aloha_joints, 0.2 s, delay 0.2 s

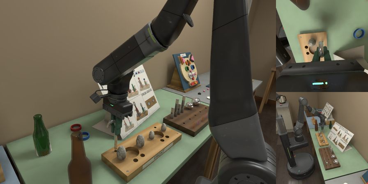R joints -3 26 100 4 53 -78, 467 -34 125, 1 6 -100, 98 -20 0, 11. Torso joints 377. Base. Camera 124 390 483, 48 -80 -35, -85 -53 5
[-0.045, 0.453, 1.752, 0.071, 0.921, -1.370, 0.10, 0.377, 0.000, 0.000, 0.000]

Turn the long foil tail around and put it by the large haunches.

[-0.049, 0.470, 1.760, 0.063, 0.900, -1.362, 0.06, 0.377, 0.000, 0.000, 0.000]
